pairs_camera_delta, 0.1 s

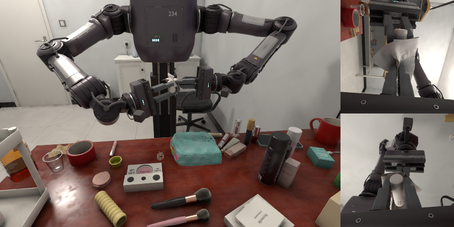R 0 -80 555, 85 -37 37, 17 87 46, 20. L 25 -105 604, -100 4 -8, 0 -89 -45, 3. Base. Camera 428, -1 -89 -45

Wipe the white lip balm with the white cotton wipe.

R: position x=+1 y=+1 z=-2 rotation rx=-0.1 ry=+0.3 rz=+0.2 grip=-19 | L: position x=+3 y=+4 z=-7 rotation rx=-0.1 ry=-0.1 rz=+0.1 grip=+3
